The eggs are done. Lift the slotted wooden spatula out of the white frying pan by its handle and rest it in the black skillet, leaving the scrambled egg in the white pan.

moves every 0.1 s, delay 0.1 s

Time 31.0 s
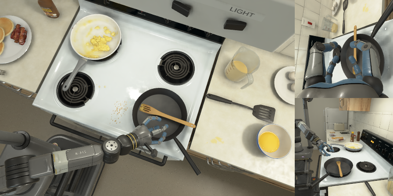C576 R518731277578546542447585505044t500471623i529500624m500529623r471500623e408688237

hold
hold
R498498500
hold
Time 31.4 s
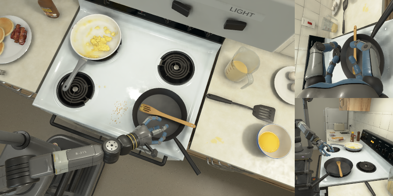C576 R518732277578547542447585505044t500471623i529500624m500529623r471500623e408688237

hold
hold
hold
hold
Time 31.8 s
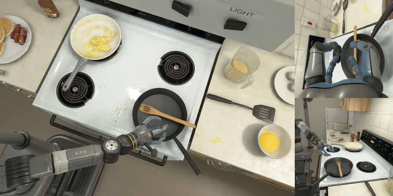C576 R518731277578547542447585505044t500471623i529500624m500529623r471500623e408688238

done
